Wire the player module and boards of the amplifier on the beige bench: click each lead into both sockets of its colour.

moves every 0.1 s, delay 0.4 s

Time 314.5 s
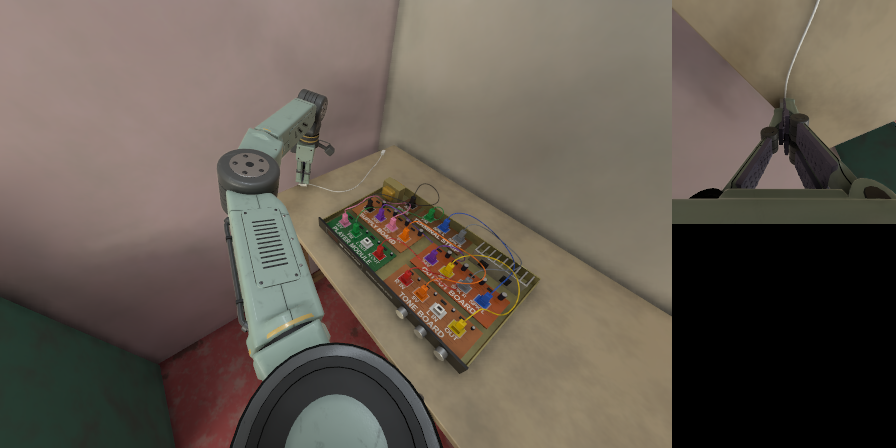C547 R471625423480598500493499400000e463561335

hold
hold
hold
hold
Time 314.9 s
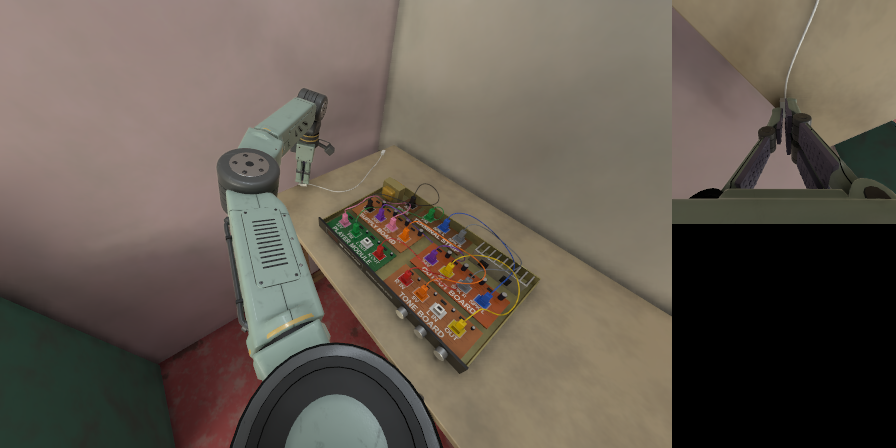C547 R471624423480598500493499400006e463561335

R501500500500500504500
R502501500501500510500
R505502500502499516500
R505503499502499520500
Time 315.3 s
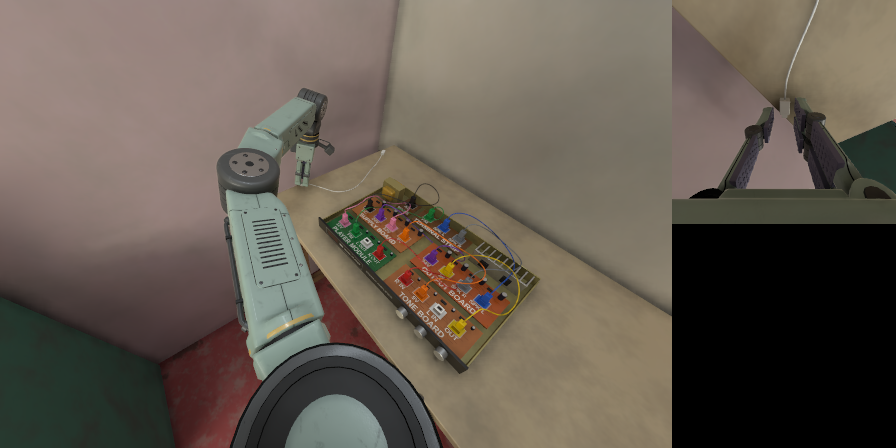C547 R471624423480598500493499400026e463561335

R505502500501499520500
R504502500501499517500
R502502500501499510500
R500502500501500504474
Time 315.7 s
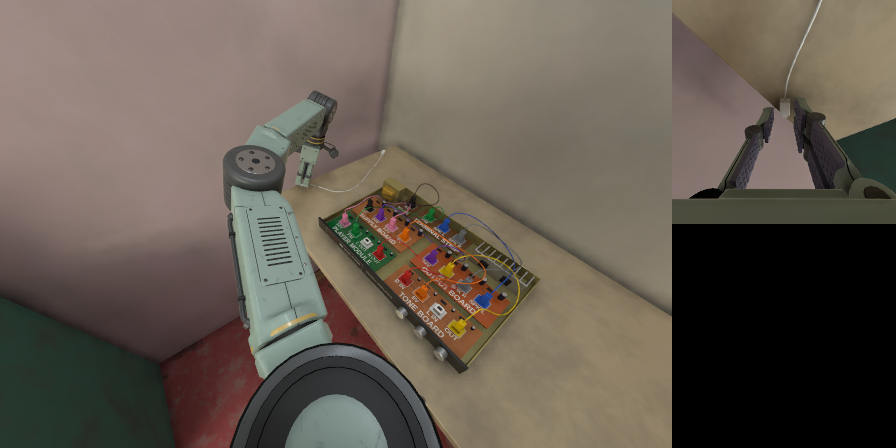C547 R472625423467595501494499400026e466559336

hold
hold
R500501500
hold
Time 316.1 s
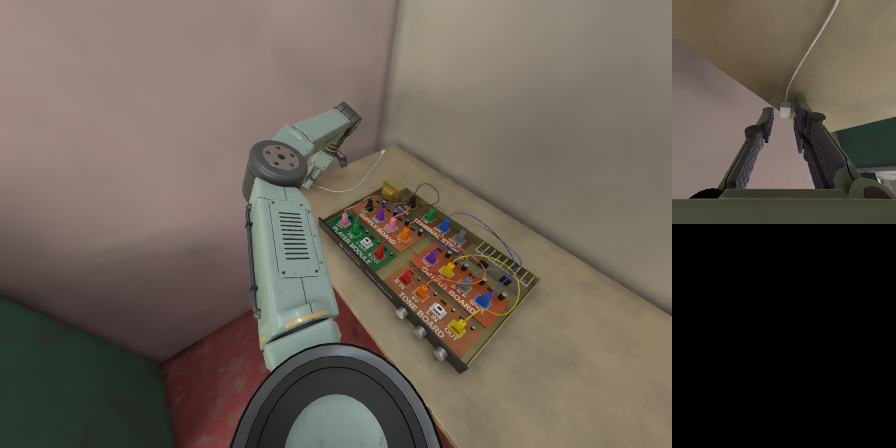C547 R473625423446584502495500400026e473559339

hold
hold
hold
hold
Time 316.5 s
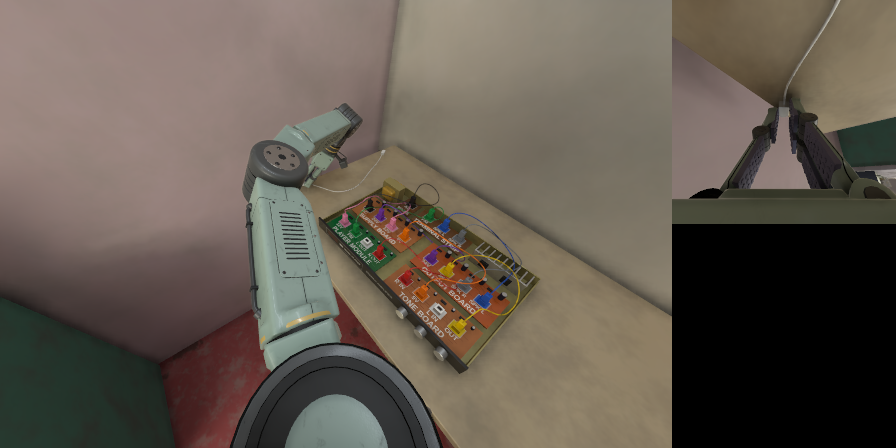C547 R473626423446584503495500400013e473559339

hold
R500492500
R501481500
R502466497500500498500
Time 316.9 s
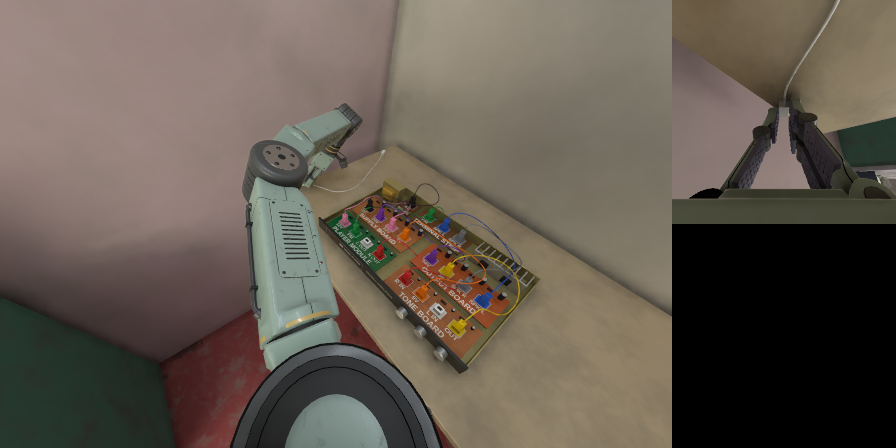C547 R473626423446584503495500400012e473559339

R504456493499499495500
R508450485499499490500
R514450476499498484500
R521456464500496476500
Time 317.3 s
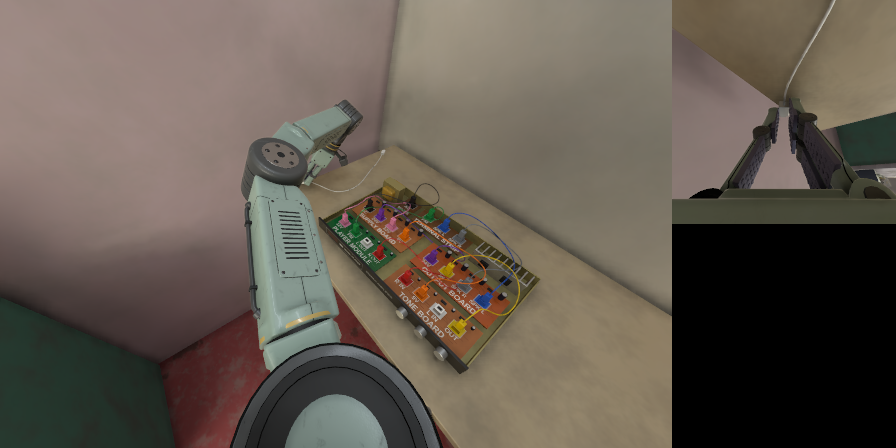C547 R473622423446584503495500400012e473557338

R527466455500493469500
R530481449501491465500
R532493446502489463500
R533500443504486462500
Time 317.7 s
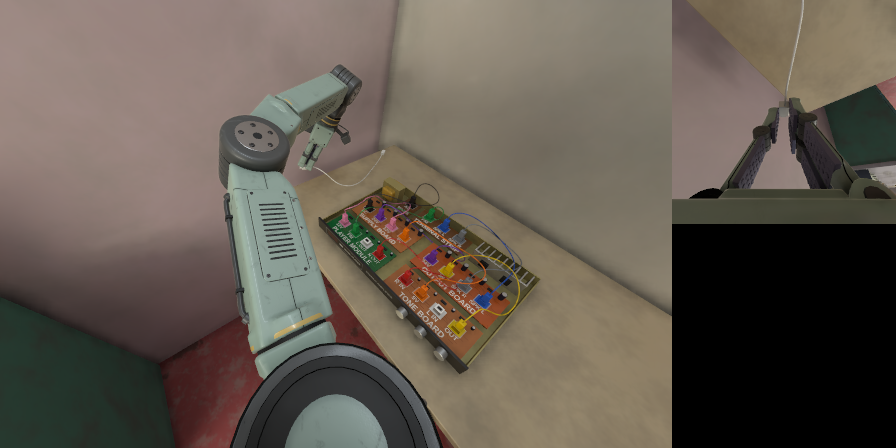C547 R477602417458591502496501400012e466546333

R534501441505484462500
R534502441508482463500
R535504441510480464500
R534506443512479466500
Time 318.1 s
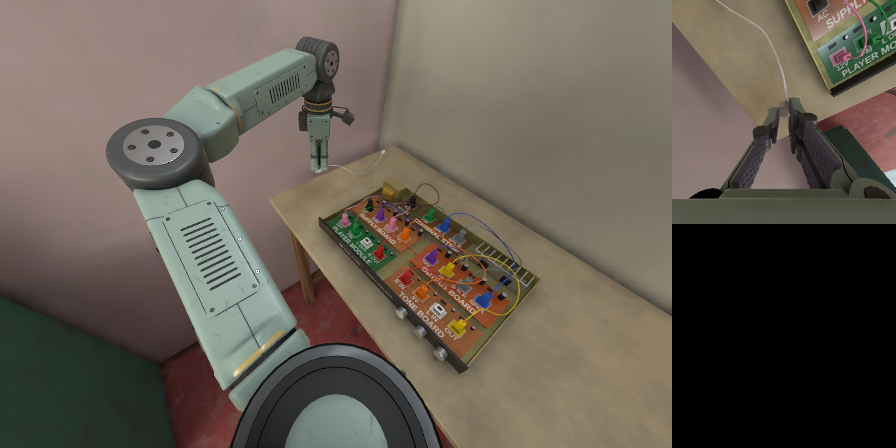C547 R489593397503600503509503400012e443542317

R531509449513480470500
R526518460511484477500
R521526470509488483500
R513530482505493490500
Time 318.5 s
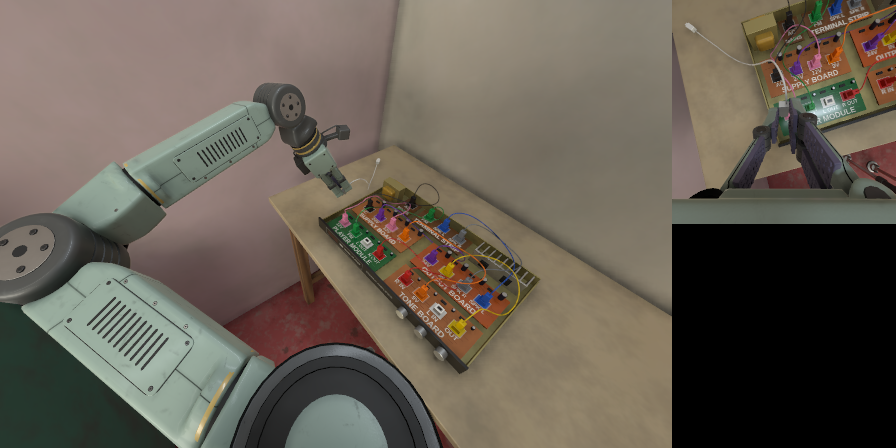C547 R504594372549584523536504407012e418558289

R506531491502497495500
R502526497
R500519499
R500510500500500501500
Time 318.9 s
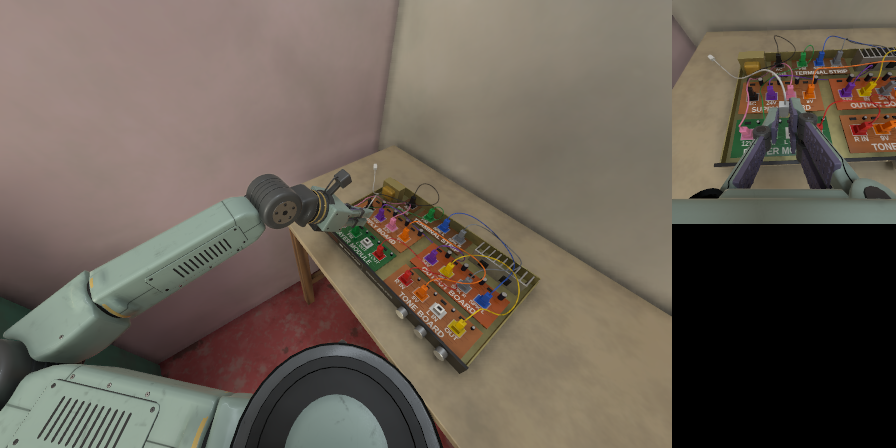C547 R514601355564559549559503419012e409575263

hold
R500500500
hold
R500501500
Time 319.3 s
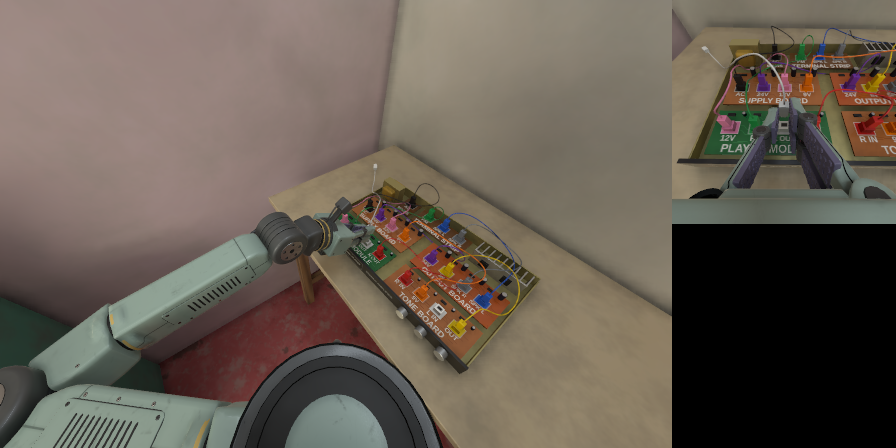C547 R516612353566555552561501421012e410583259

R500503500501500499500
R500506499501499499500
R499508499
R500509499
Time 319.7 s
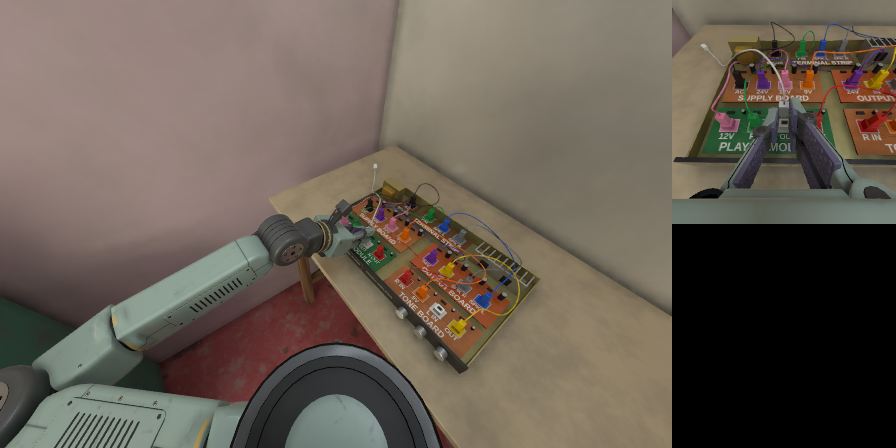C547 R516613353565555552561502421012e410583259

R500508500
R500507500
R500505501
R500505501
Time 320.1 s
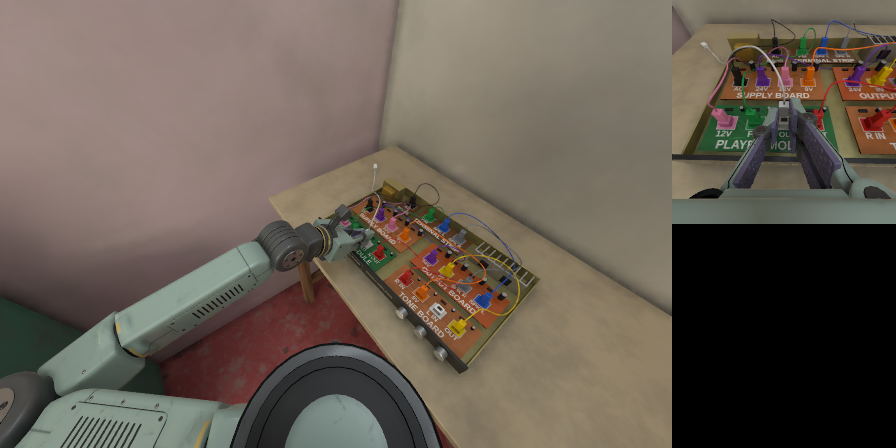C547 R516615352565554553562502422012e410586258

R501506501
R501508501499500501500
R501511501
R501513501497500502500
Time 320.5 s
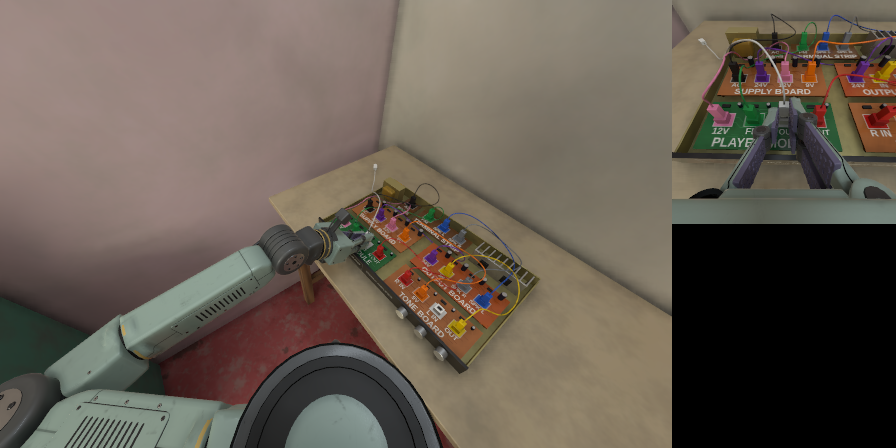C547 R516618353565554553562502422012e410587258

R501513501
R501515501496500503500
R501514501497500503500
R502515502
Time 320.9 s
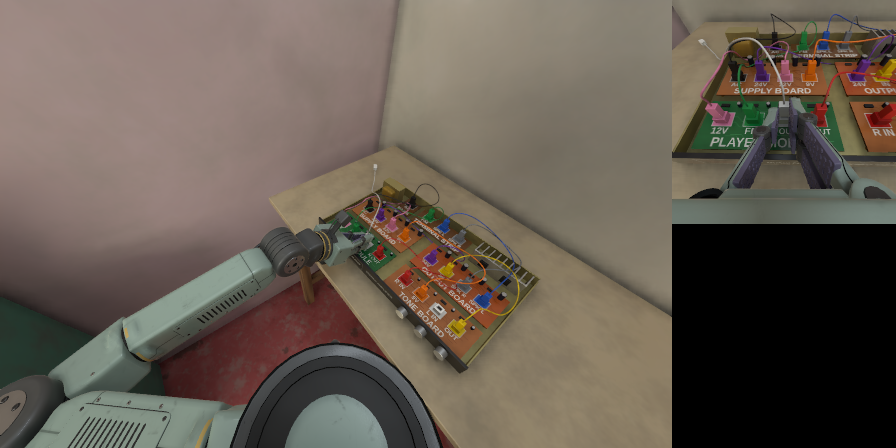C547 R516619353566553554562503422012e410589258

R502516502496500503500
R502516502496500504500
R502516502496500504500
R502515502
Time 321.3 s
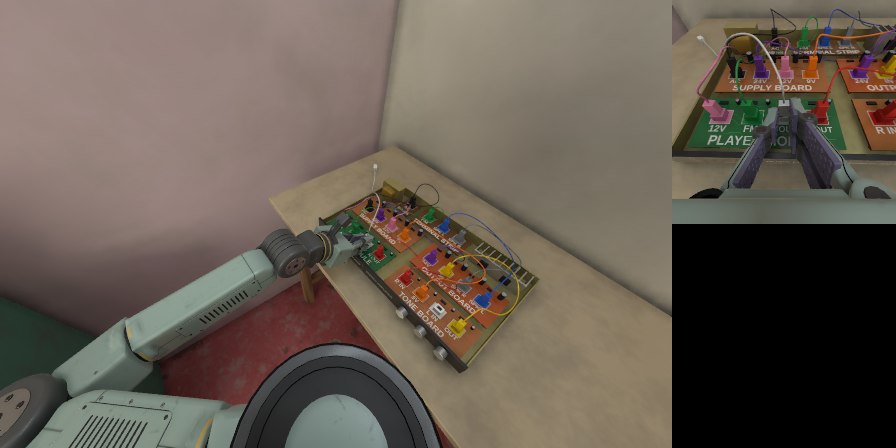C547 R516621353565554554562503422012e411589258

R501510501497500502500
R500504501498500501500
R500503501
R501503501499500501500
hold
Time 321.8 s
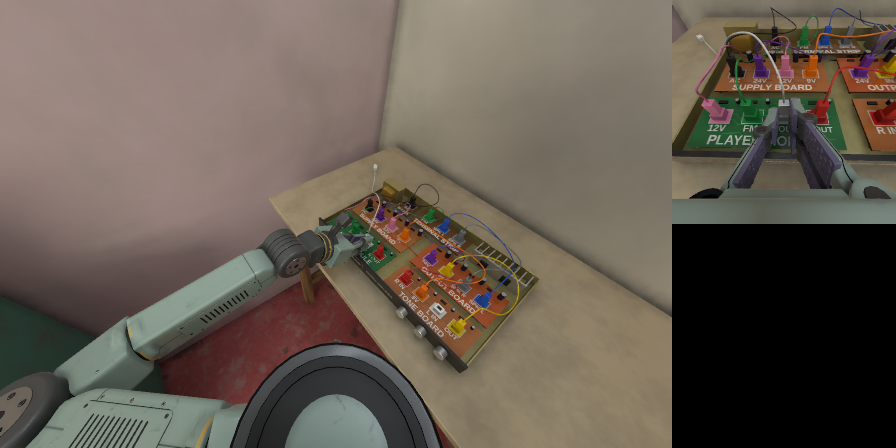C547 R516621353565554553562502422012e411589259

hold
R500504501
R500506501499500501500
R501508501499500502500
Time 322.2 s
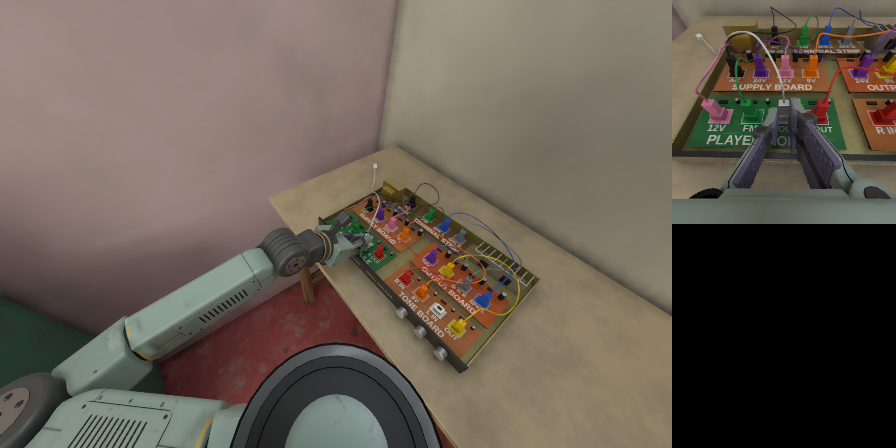C547 R516621353565554553562502422012e410589258

R501511501498500503500
R501513501
R501515501497500503500
R501517502
R501519502496500504500
hold
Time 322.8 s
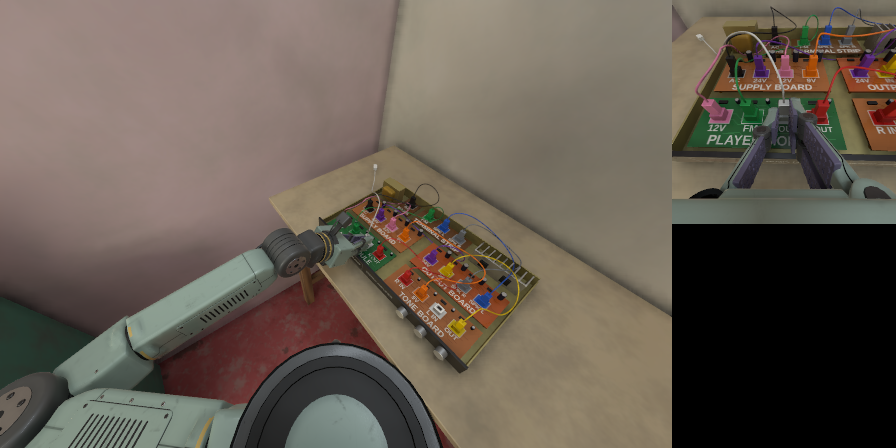C547 R516621353565554553562503422012e411589259

R501518502
R501511501497500502500
R500504501499500501500
R500503501
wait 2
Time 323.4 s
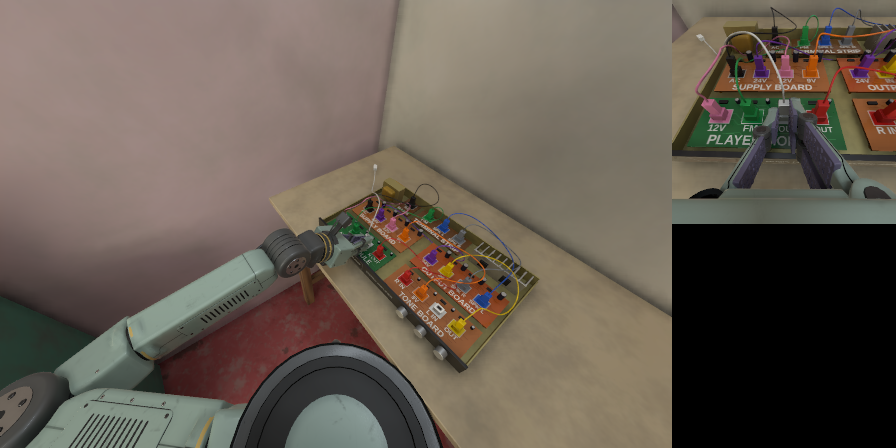C547 R516621353565554554562502422012e411589259

R500501500500500500500
R500499500
hold
hold
R500499500500500500518
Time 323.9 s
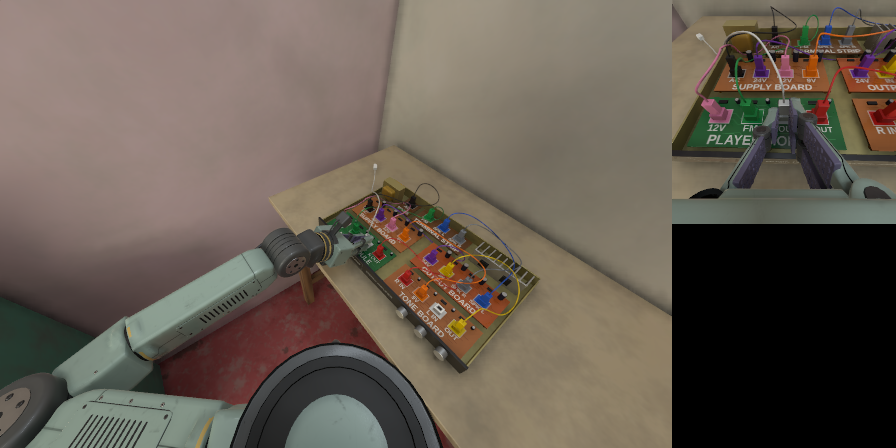C547 R516621353565554553562502422012e410589258

R500500500
hold
hold
R498498498499500502500
R496494496497500504500
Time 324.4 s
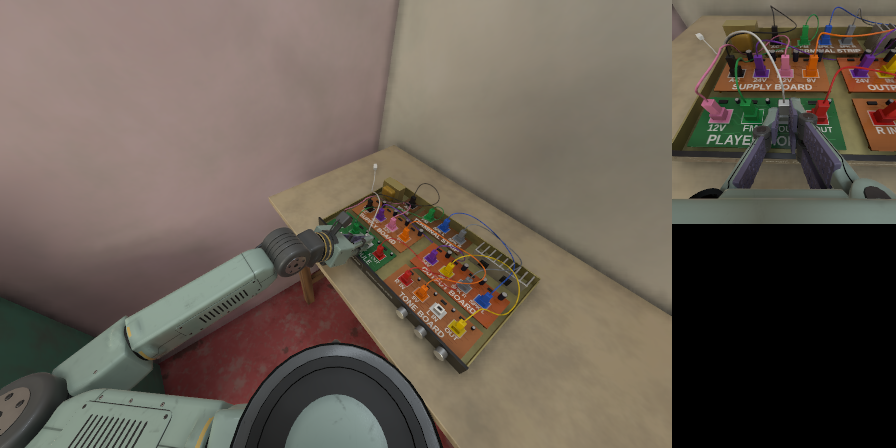C547 R516621353565555553562502422013e410589258

R494487495494500506500
R493481495493500508500
R494472497494501507500
R497466501496502505500
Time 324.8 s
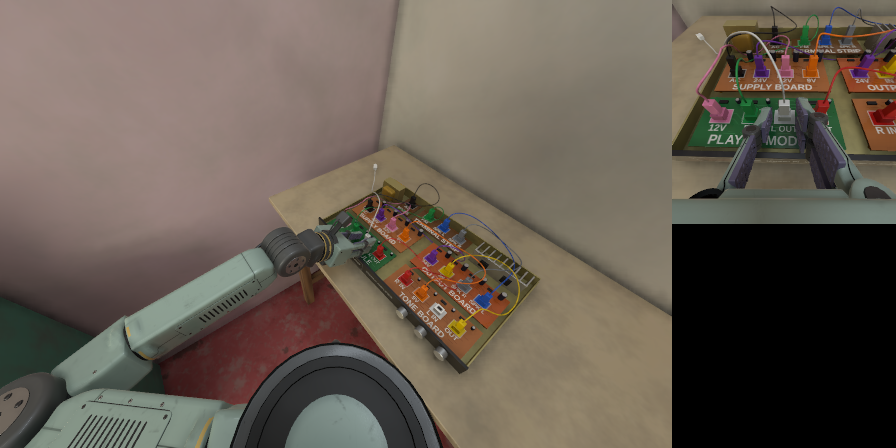C547 R516620352564556553562502422030e410588258

R500461511495507505500
R503462521494513507500
R506470534492521509500
R509478545490528512500
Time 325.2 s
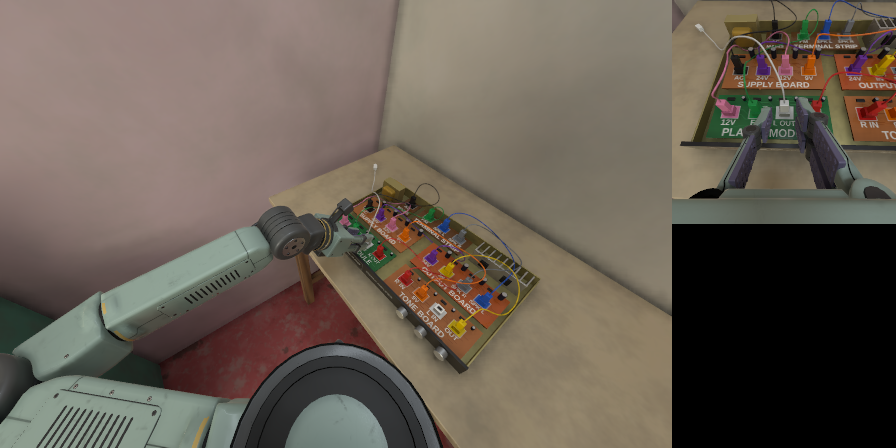C547 R513612350558566548562502421030e409575262

R512489552491533515500
R514496555493536518500
R515500556496537520500
R517500558500539521500
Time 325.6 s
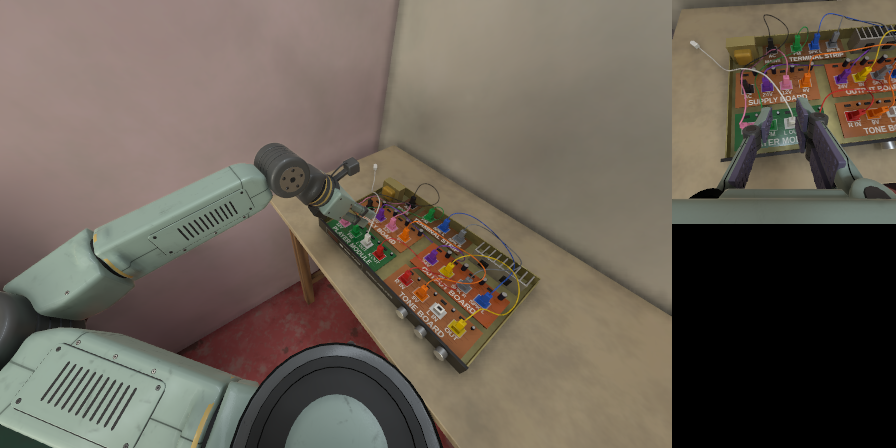C547 R514597359558576531546500411030e413563279

R517501557504539521500
R516501556508539521500
R515501553512538520500
R514501552515538519500
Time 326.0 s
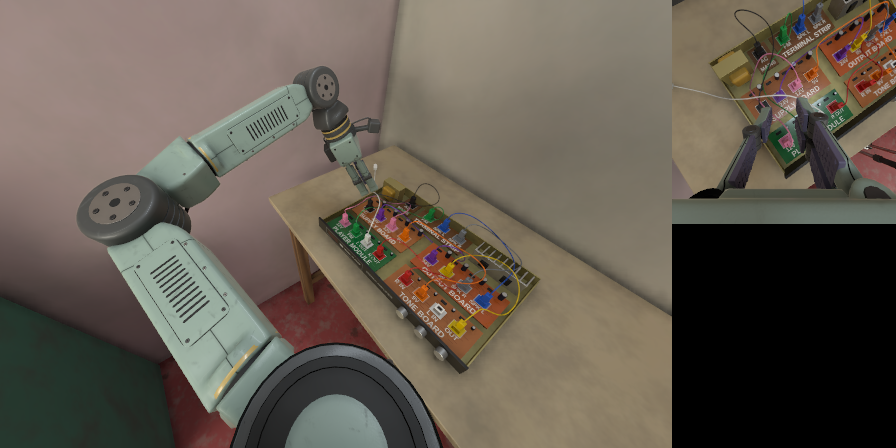C547 R519593381544590494497495400030e437556316

R513502552518538517500
R512502552521538514500
R510503551524538512500
R508505551526538509500
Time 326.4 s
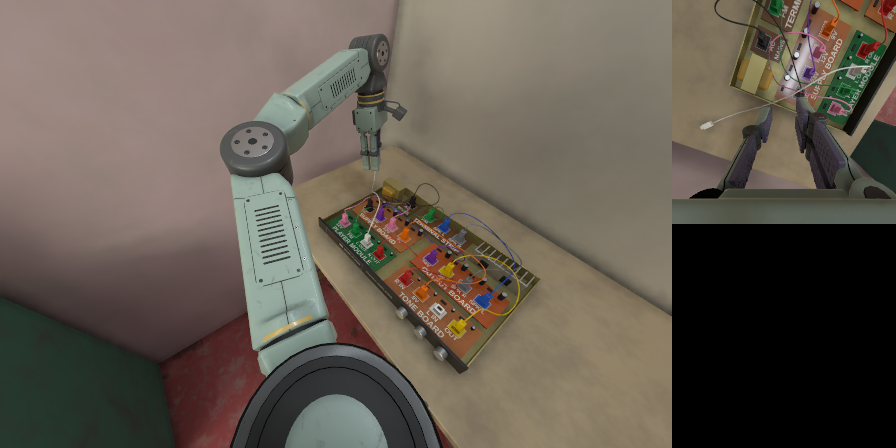C547 R527592404510598486444494417030e474549337

R506513549526536506500
R504524543524531503500
R503534534519525500500
R502541525515518499500
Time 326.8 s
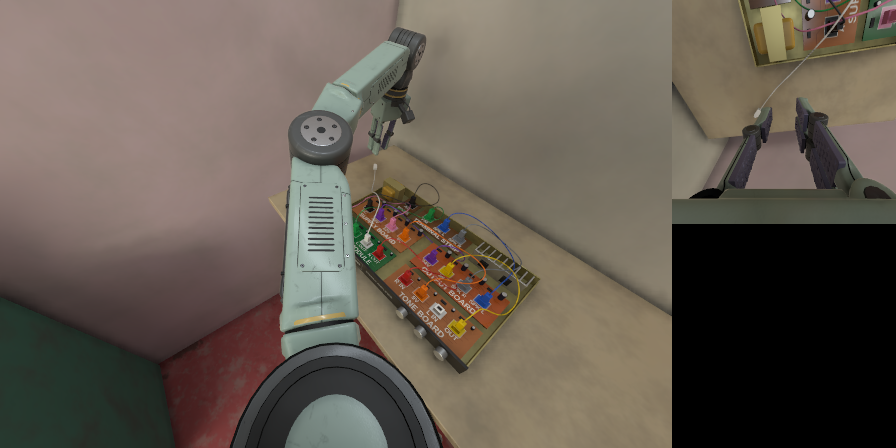C547 R533593425490599513409497458030e493548340

R500542515510511499500
R499541507
R498533502502502500500
R499524500
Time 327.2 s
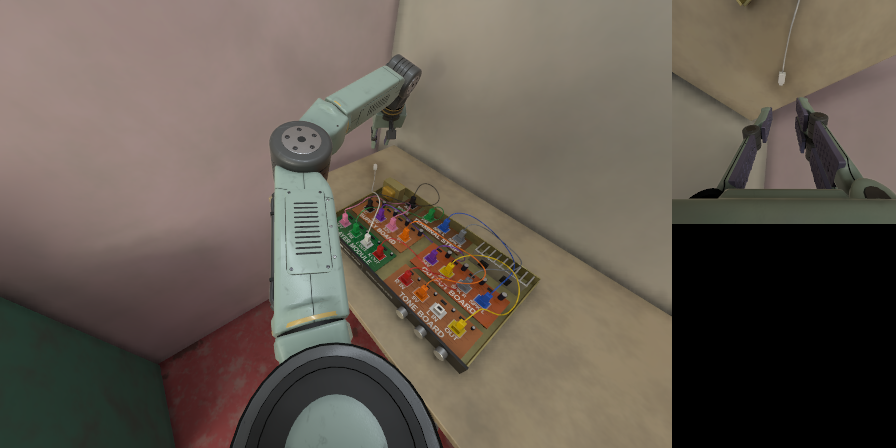C547 R536601442500589546400499502030e484553340

R499512500
hold
hold
hold
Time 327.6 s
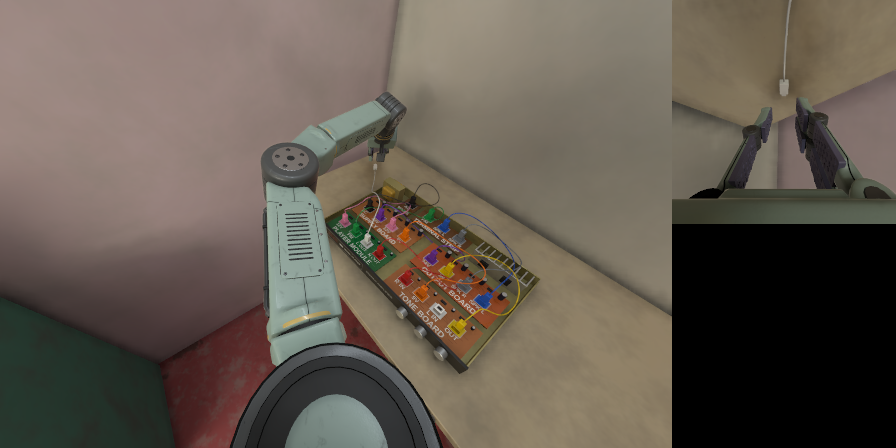C547 R536617446506584554401499512030e479562341

R500502500
R500504500500500499500
R500507500
R500508500
R501509500
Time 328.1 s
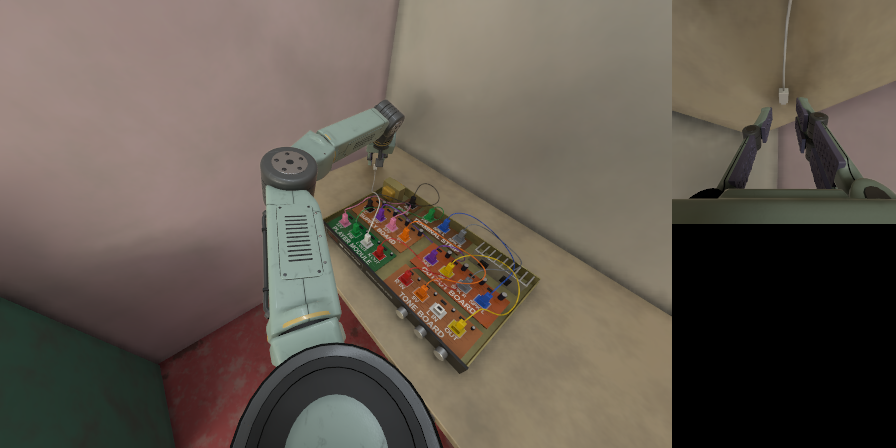C547 R536620446506584554401499512030e478563341

R501509500
R500508500
R499506500
hold
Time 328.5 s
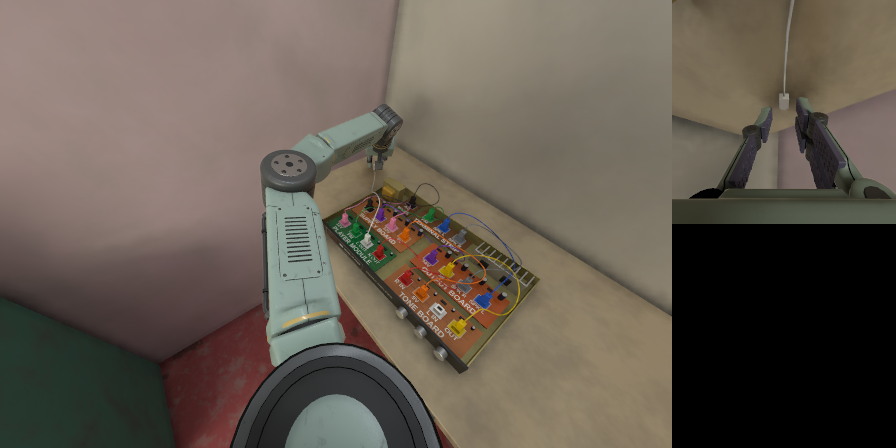C547 R536623446506584554401500512030e478565341

hold
R500502500499500500470
hold
hold
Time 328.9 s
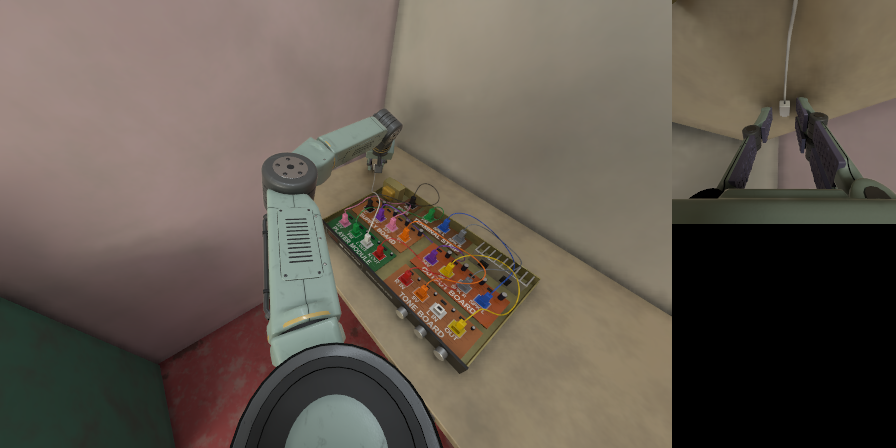C547 R536625446506584554401500512030e478566341

R501502500500500499500
hold
R501501500
hold
hold
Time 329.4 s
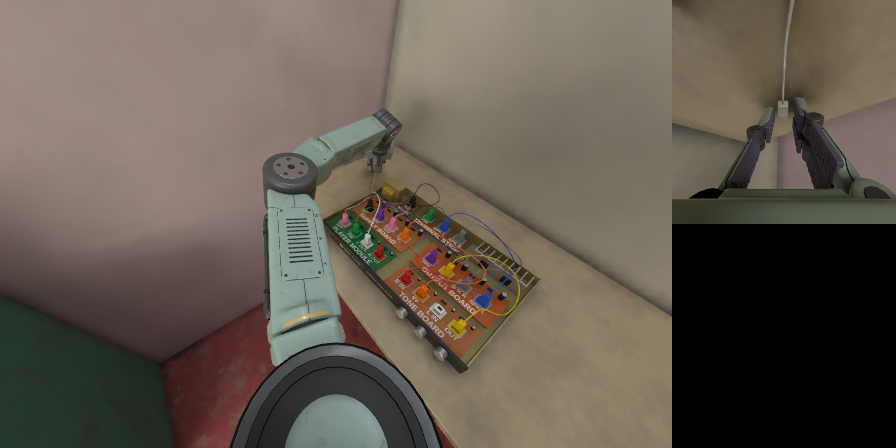C547 R536626446506584554401499512019e479566341

hold
hold
hold
hold
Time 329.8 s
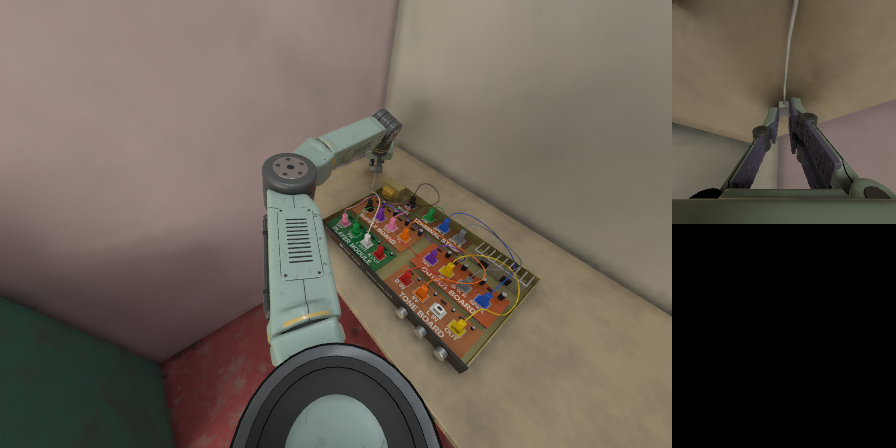C547 R536626446507584554401500512012e478566341

R500492500
R500481500
R498466498499498500500
R496456494497495500500
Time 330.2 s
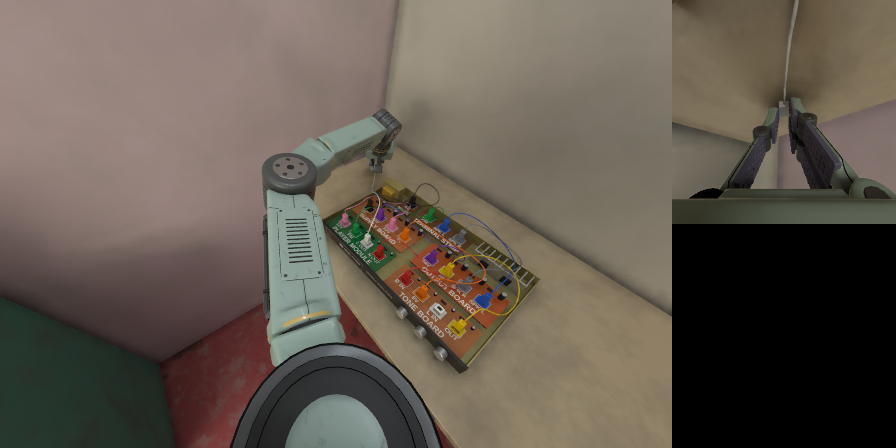C547 R536626446507584554401500512012e478566341

R492449486493490501500
R488450477488484500500
R483456466483476498500
R481466457479469496500
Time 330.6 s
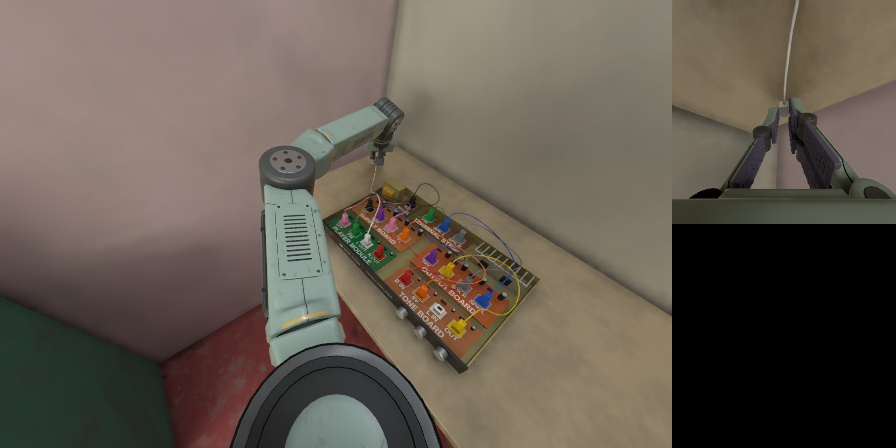C547 R536616445506585553401501510012e478563340

R488481450476465493500
R499492445476463490500
R513499444477462486500
R523501446478462483500
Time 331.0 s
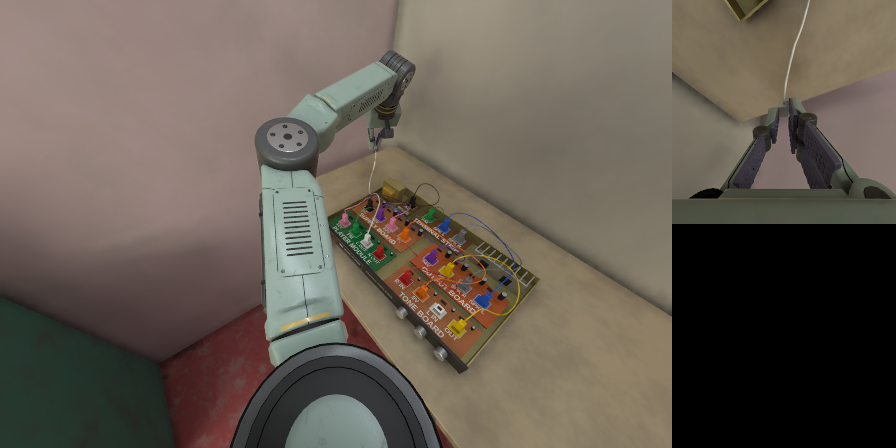C547 R530596434495593536402502482012e480550339

R531502449481462480500
R536502450484461478500
R538502451487462476500
R539502449490461474500
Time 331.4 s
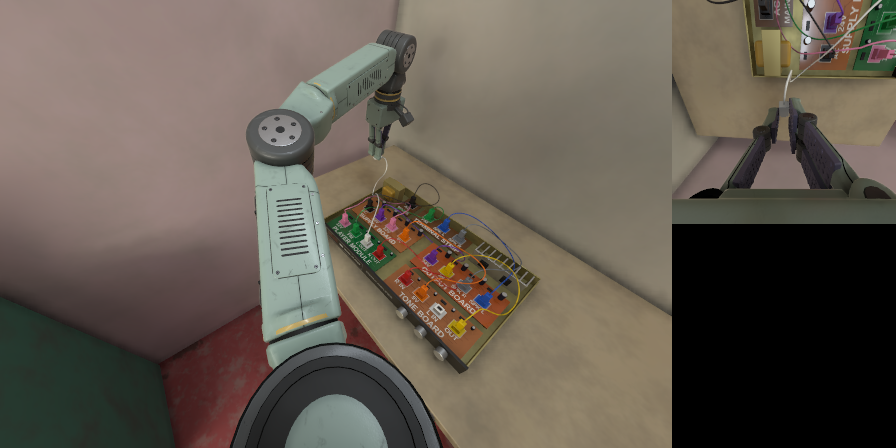C547 R531592412502600503425504434012e479546337

R540503448495461472500
R539502449498462473500
R533501456500469477500
R527501464502475482500e475482475
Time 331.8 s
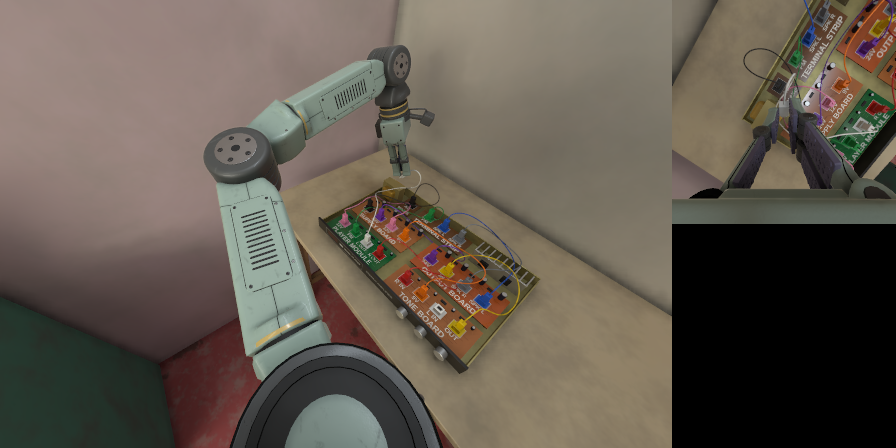C547 R546593391535594494472504404012e464552334

R525502469504478484500e486467478
R523503470504480486500e496470486
R521503470504483488500e500494498
R520503472505484489500e503524512
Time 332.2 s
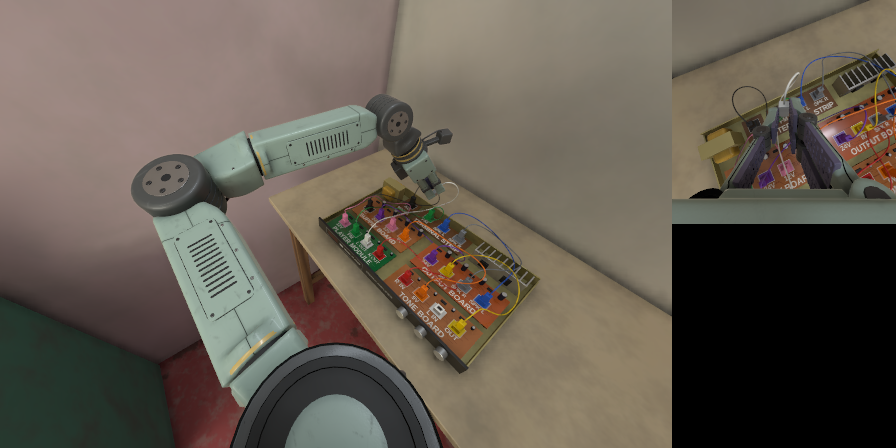C547 R561594372562577518523504403012e443556322

R517501479505487490500e506535517
R513499486503490493500
R507499493502494496500
R503500497
